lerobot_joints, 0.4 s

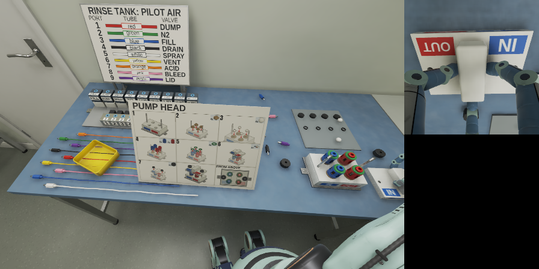R joints 72 38 87 12 53 -125, 155 -539 40, 0 0 -100, 69 72 0, 52, tips 0 -27 146, 25 14 147, -39 24 147. Torso joints 221. Base. Head -10 53. Camera 48 197 610, 59 -11 -80, -17 -98 0
{"j1.pos": 72.0, "j2.pos": 37.7, "j3.pos": 86.7, "j4.pos": 12.0, "j5.pos": 52.9, "j6.pos": -125.1, "grip.pos": 37, "thumb_x.pos": 0.0, "thumb_y.pos": -27.2, "thumb_z.pos": 146.3, "index_x.pos": 25.4, "index_y.pos": 14.4, "index_z.pos": 146.9, "middle_x.pos": -39.2, "middle_y.pos": 24.0, "middle_z.pos": 146.8, "t1.pos": 220.6, "forward.pos": 0.0, "left.pos": 0.0, "turn_left.pos": 0.0, "pan.pos": -10.1, "tilt.pos": 53.1}

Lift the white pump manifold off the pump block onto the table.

{"j1.pos": 72.0, "j2.pos": 37.7, "j3.pos": 86.7, "j4.pos": 11.9, "j5.pos": 52.8, "j6.pos": -125.0, "grip.pos": 65, "thumb_x.pos": 0.0, "thumb_y.pos": -50.7, "thumb_z.pos": 146.1, "index_x.pos": 43.0, "index_y.pos": 24.9, "index_z.pos": 146.8, "middle_x.pos": -51.3, "middle_y.pos": 30.3, "middle_z.pos": 146.6, "t1.pos": 220.5, "forward.pos": 0.0, "left.pos": -0.1, "turn_left.pos": 0.0, "pan.pos": -10.1, "tilt.pos": 53.1}
